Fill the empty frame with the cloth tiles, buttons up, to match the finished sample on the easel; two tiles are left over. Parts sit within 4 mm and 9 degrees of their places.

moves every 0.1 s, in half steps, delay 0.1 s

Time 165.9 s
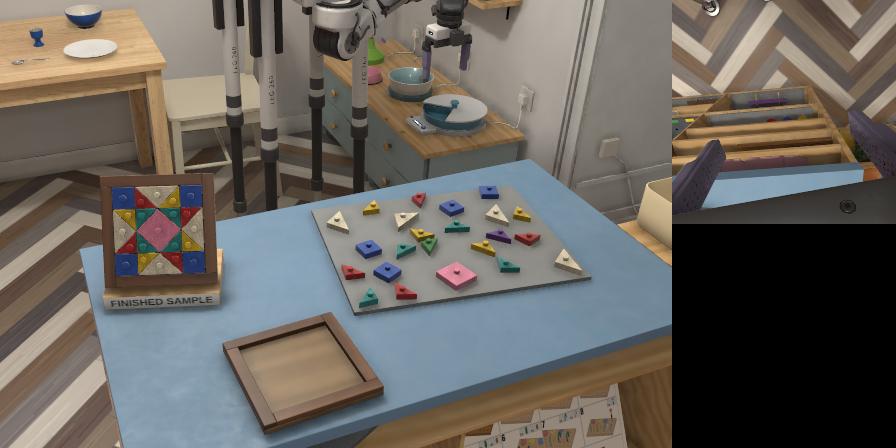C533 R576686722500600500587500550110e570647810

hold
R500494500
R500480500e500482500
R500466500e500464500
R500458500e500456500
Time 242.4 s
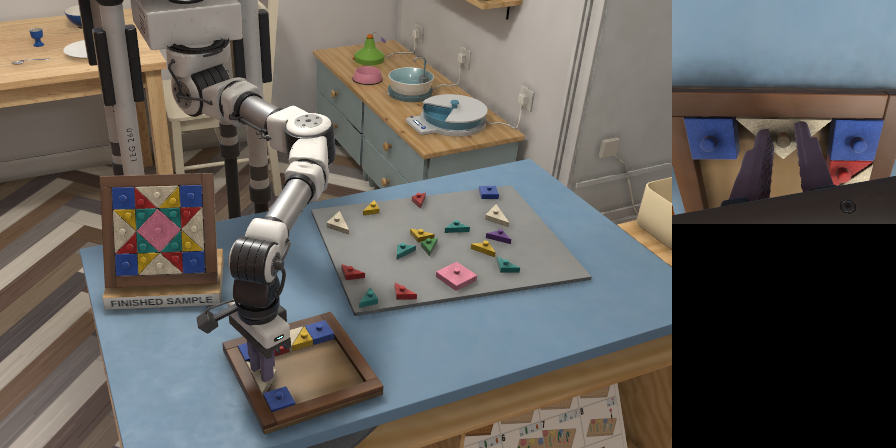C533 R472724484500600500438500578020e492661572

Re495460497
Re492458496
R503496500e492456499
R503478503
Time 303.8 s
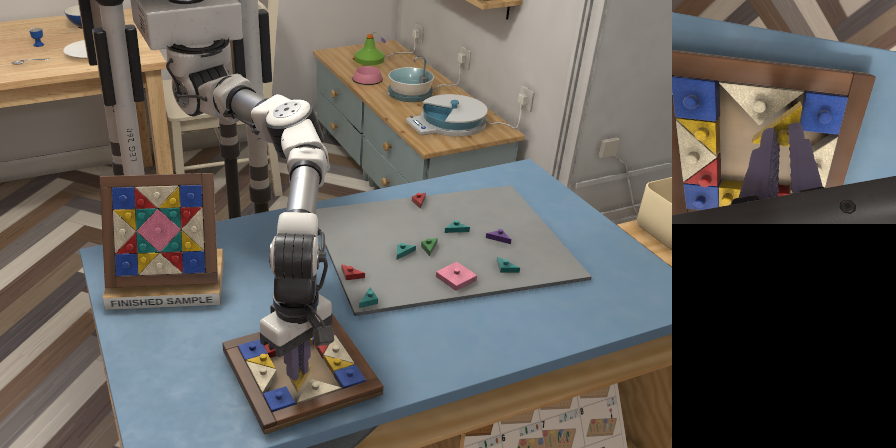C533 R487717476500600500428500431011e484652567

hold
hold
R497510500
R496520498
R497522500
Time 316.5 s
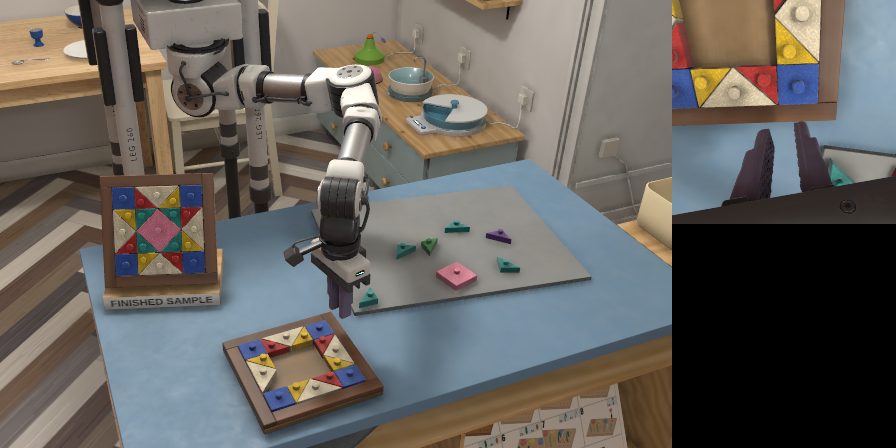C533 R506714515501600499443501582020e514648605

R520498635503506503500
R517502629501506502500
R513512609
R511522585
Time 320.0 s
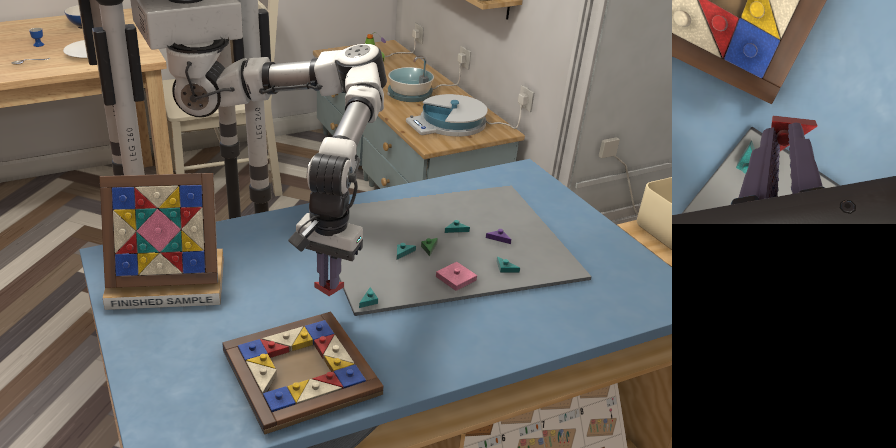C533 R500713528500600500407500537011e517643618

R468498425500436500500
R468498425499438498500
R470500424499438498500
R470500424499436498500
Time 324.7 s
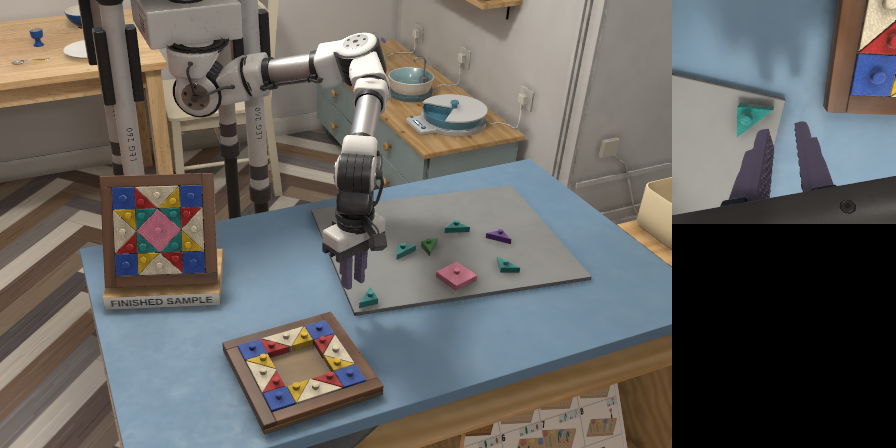C533 R515713537500600499422500437021e518638627

R568500612501504502500
R568500612501506502500
R567504608502506499500
R565508602502504499500
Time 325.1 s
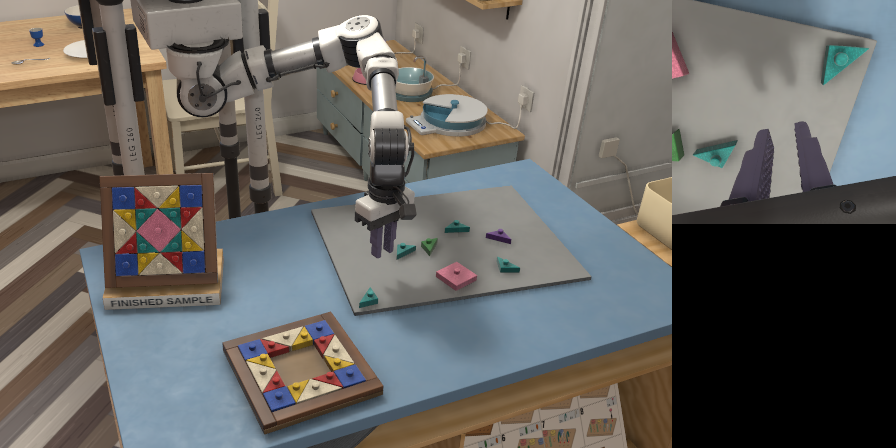C533 R530713562500600499420500440021e517637650

R553514588
R542520569
R526526541
R513524518
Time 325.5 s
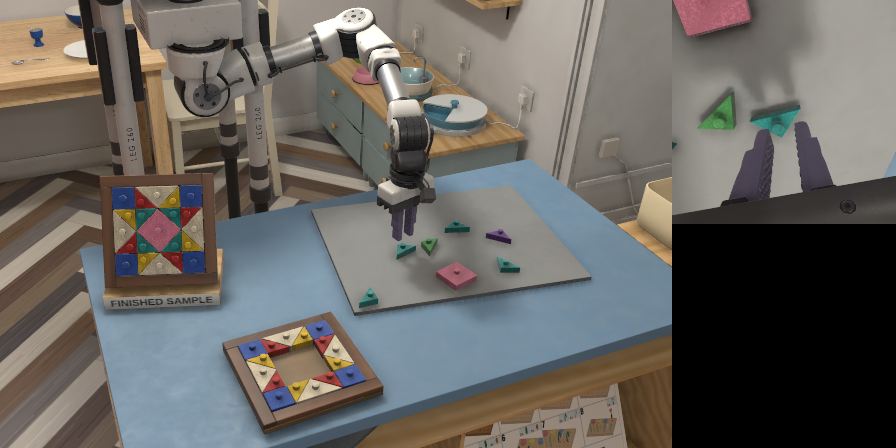C533 R539717576500600500420500440021e516639661

R504514507
hold
hold
hold
R499512496
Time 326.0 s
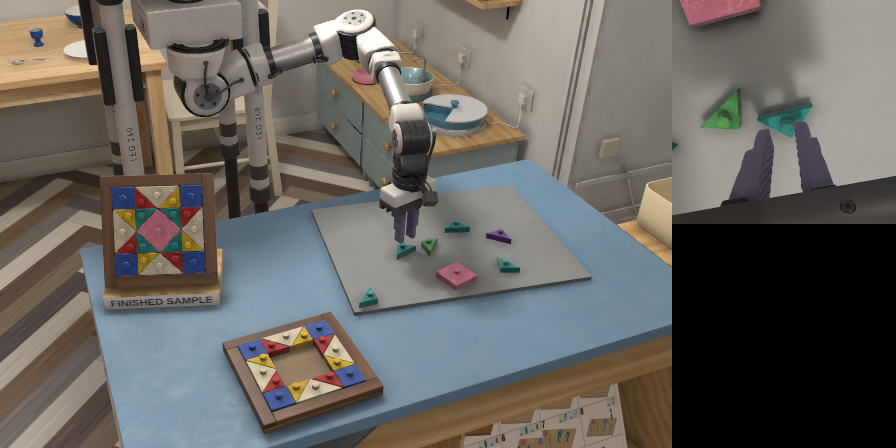C533 R540719578500600500420500440021e516640662

R498522494
R496524495
R499520498
R500512500
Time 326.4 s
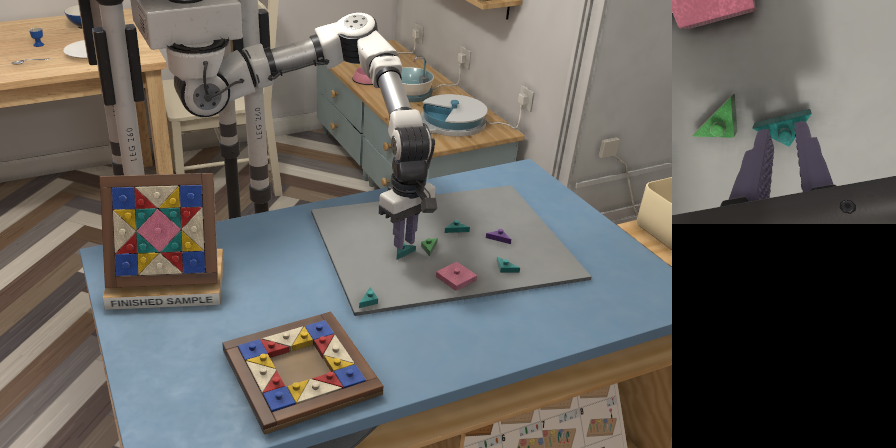C533 R540723577500600500420500440021e516642661

hold
hold
R500500500500500500479
hold
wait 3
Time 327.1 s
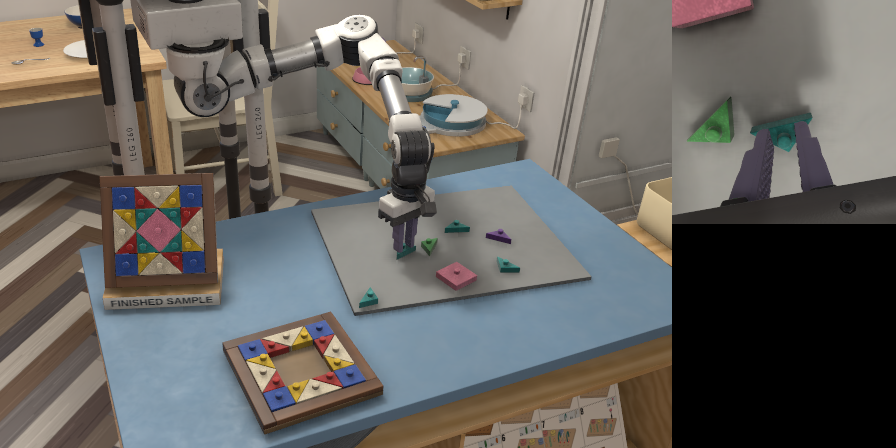C533 R540724577500600500420500440021e517643661

hold
hold
hold
R499478498
R495456494
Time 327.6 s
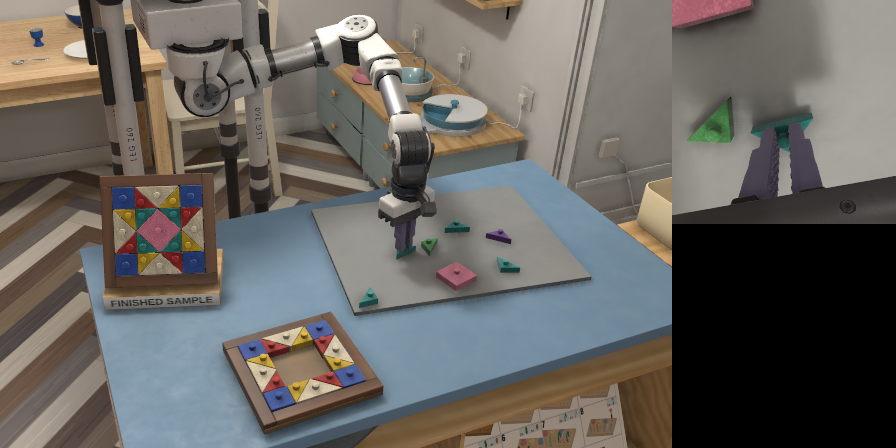C533 R540724577500600500420500440011e517643661

R485452479
R471460459500498500500
R451472432500492500500
R434484409500486500500
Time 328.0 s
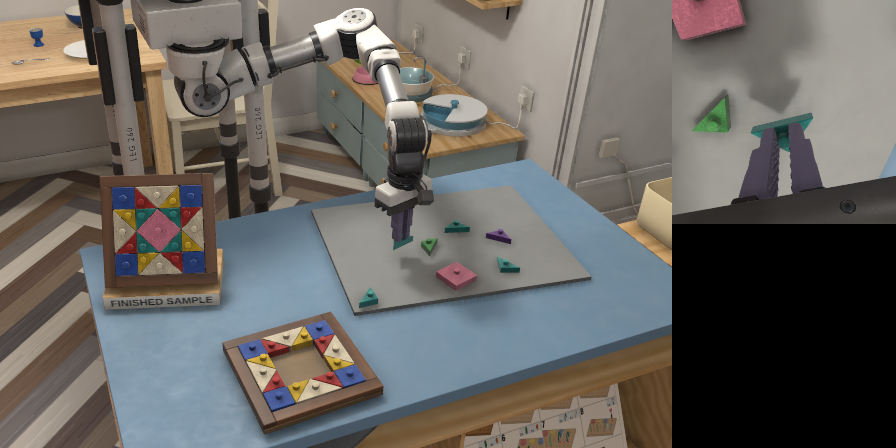C533 R536715572500600500420500440011e516638658

R427492397500480500500
R424496394500476500500
R422498395500476500500
R422500395500476500500
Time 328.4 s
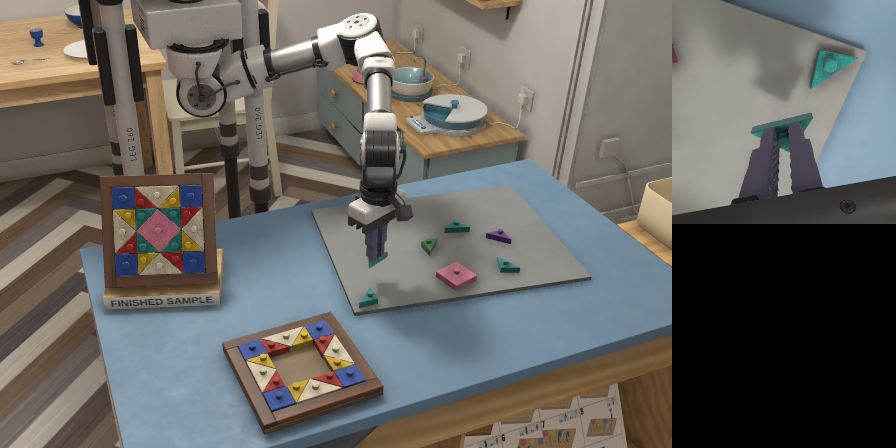C533 R521713551500600501430500429011e518636639

R424500394497474500500
R423500393497474500500
R421500394500474500500
R422500395500476500500
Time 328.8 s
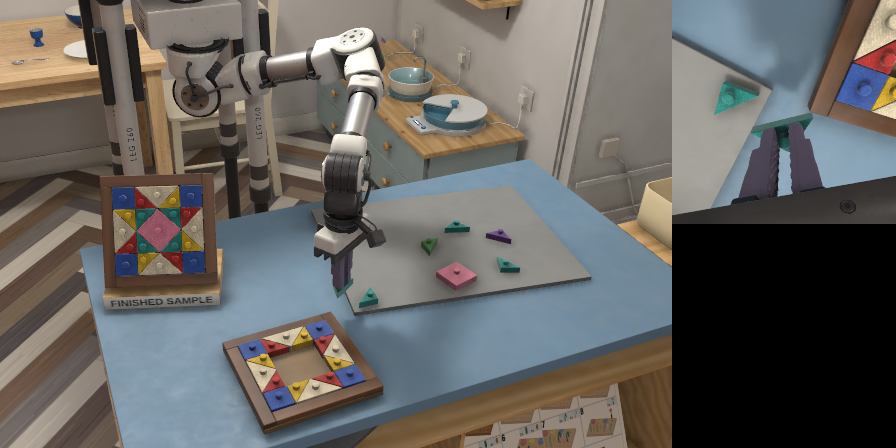C533 R504713528500600500444500417011e514636616

R427500397499478498500
R429502400499480498500
R439504415497488500500
R452508433497494500500
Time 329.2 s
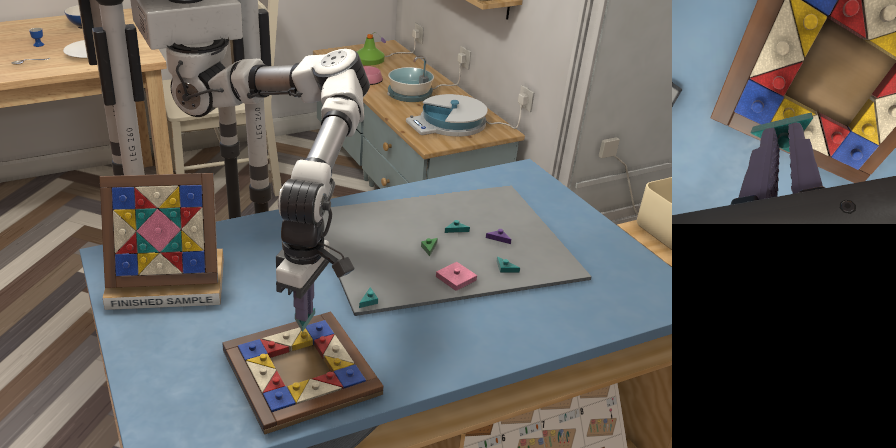C533 R487713505500600501460501408011e505639592

R468512456
R482514476
R494516490
R499514496
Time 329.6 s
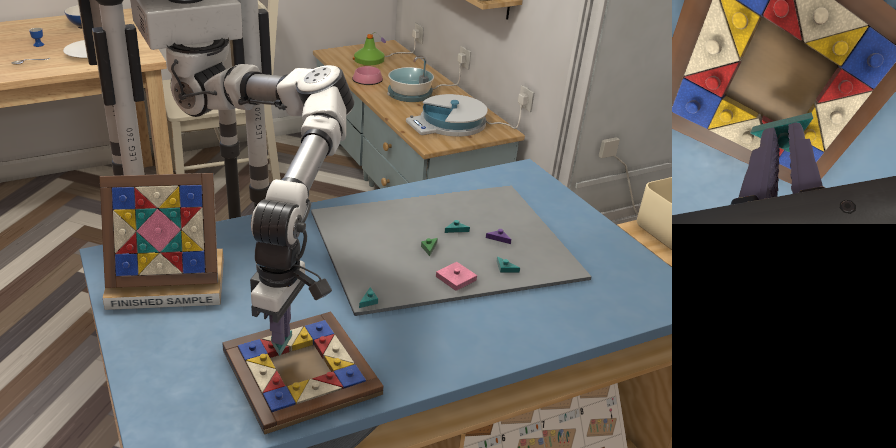C533 R479715495500600500462500407011e498642582

R500510500
hold
R501502502
hold
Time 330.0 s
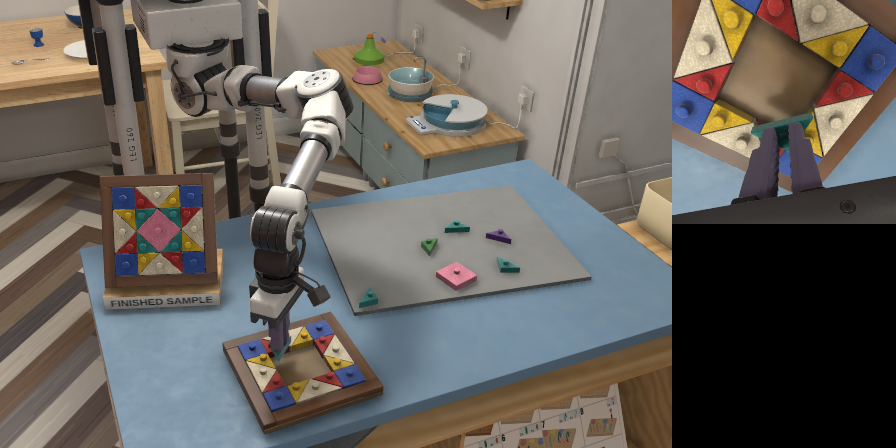C533 R479718494500600500462500407011e498643582

hold
hold
R499510498
R497520497
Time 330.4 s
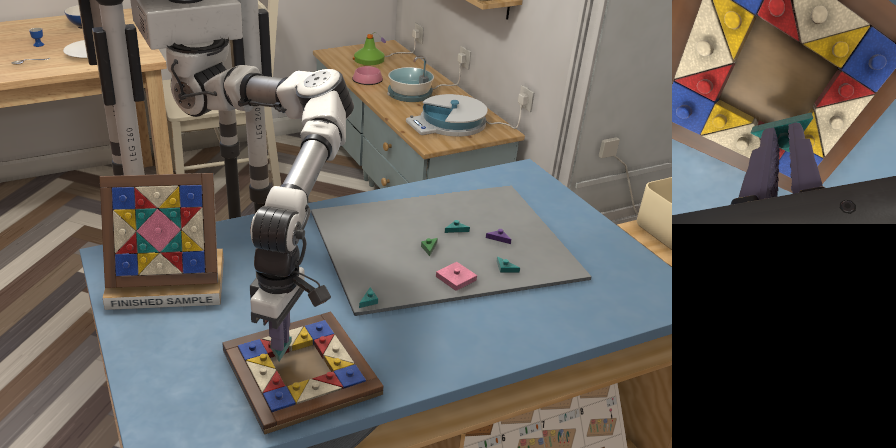C533 R479718494500600500462500407011e498643582

R497522497
R499518498
R497516503
R494514502
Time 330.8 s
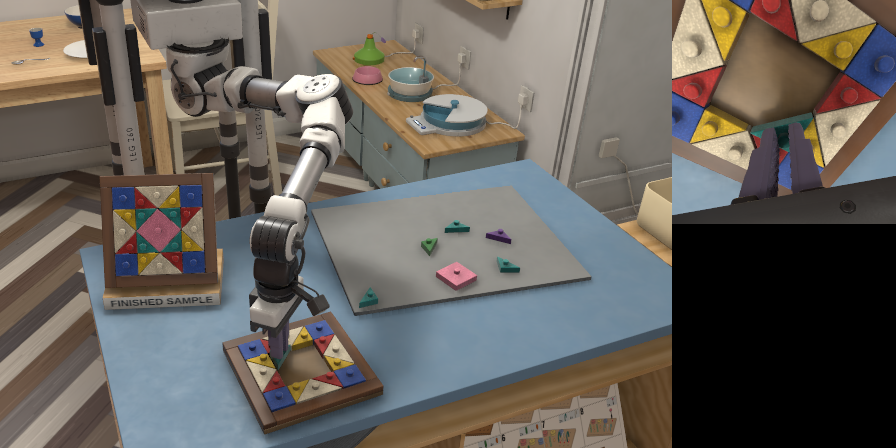C533 R479722494500600500462500407011e498645581

R496510501
R499506498500500500510
R500502500500500500509
hold
hold
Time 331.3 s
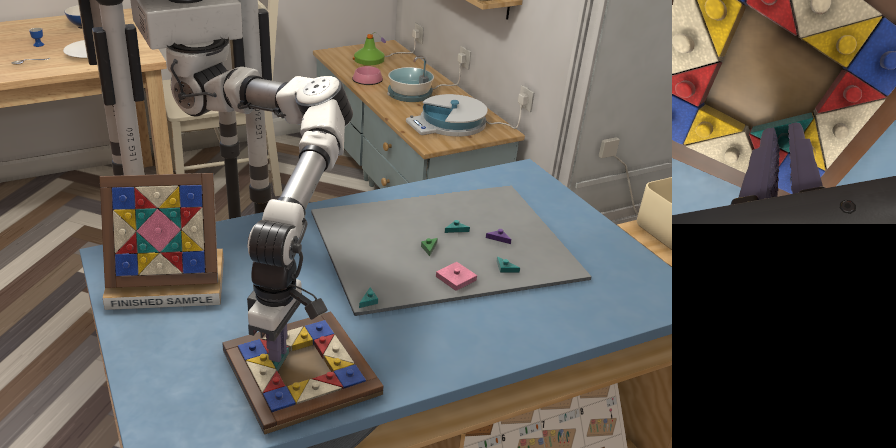C533 R478724494500600500462500407011e498646580

hold
hold
hold
hold
R503478500
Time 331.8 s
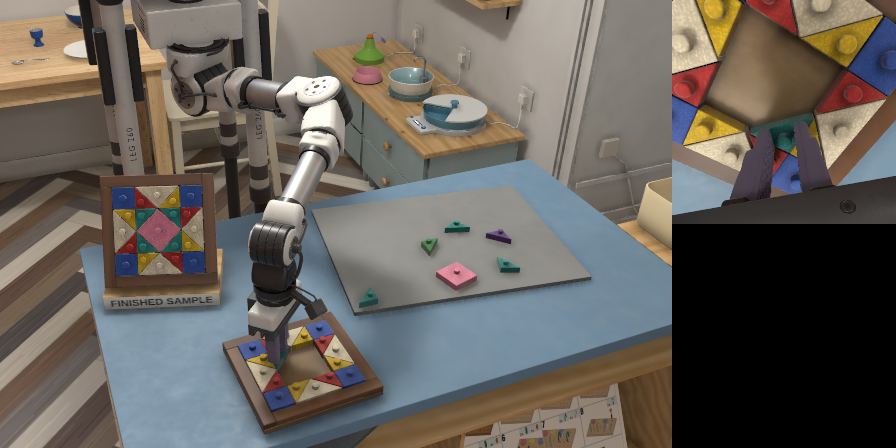C533 R478724494500600500462500407020e498646580

R507456505
R521452522
R538464542
R563478565501504502500
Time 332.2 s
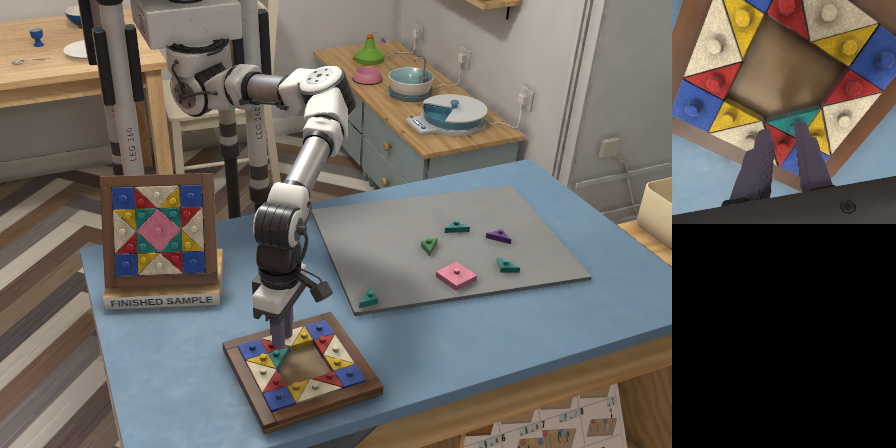C533 R483715499500600500462500407020e501641586

R581488584501506502500
R593494595500506500500
R594496599500506500500e547494602
R591496596
